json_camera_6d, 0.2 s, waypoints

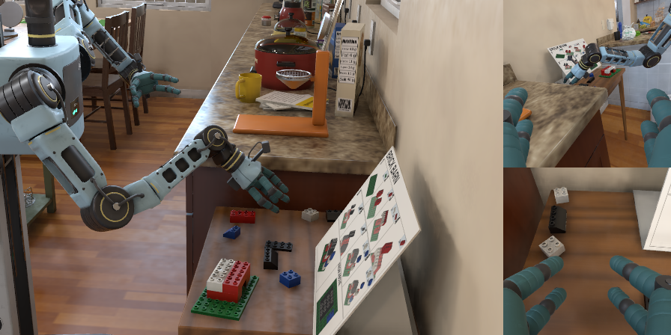R 67 76 1537, 75 62 21, -1 34 -94, 44, tips 18 -30 131, 19 30 131, -19 30 131, -19 -30 131. L -285 -224 1859, 48 38 -79, -87 33 -37, 112, tips 19 66 131, 19 -66 131, -19 -66 131, -19 66 131. Base. Camera 682, 3 -94 -35
{"right": {"position": [0.067, 0.076, 1.537], "rotation": [0.659, -0.706, -0.259, -0.010, 0.336, -0.942], "gripper": 0.044, "thumb": [0.018, -0.030, 0.131], "index": [0.019, 0.030, 0.131], "middle": [-0.019, 0.030, 0.131], "ring": [-0.019, -0.030, 0.131]}, "left": {"position": [-0.285, -0.224, 1.859], "rotation": [-0.122, -0.864, -0.489, -0.870, 0.331, -0.366], "gripper": 0.112, "thumb": [0.019, 0.066, 0.131], "index": [0.019, -0.066, 0.131], "middle": [-0.019, -0.066, 0.131], "ring": [-0.019, 0.066, 0.131]}, "base": [0.000, 0.000, 0.000]}

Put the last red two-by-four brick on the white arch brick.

{"right": {"position": [0.077, 0.071, 1.566], "rotation": [0.660, -0.708, -0.250, 0.017, 0.347, -0.938], "gripper": 0.045, "thumb": [0.018, -0.031, 0.131], "index": [0.019, 0.031, 0.131], "middle": [-0.019, 0.030, 0.131], "ring": [-0.019, -0.031, 0.131]}, "left": {"position": [-0.285, -0.224, 1.859], "rotation": [-0.123, -0.863, -0.490, -0.870, 0.331, -0.366], "gripper": 0.112, "thumb": [0.019, 0.066, 0.131], "index": [0.019, -0.066, 0.131], "middle": [-0.019, -0.066, 0.131], "ring": [-0.019, 0.066, 0.131]}, "base": [0.000, 0.000, 0.000]}
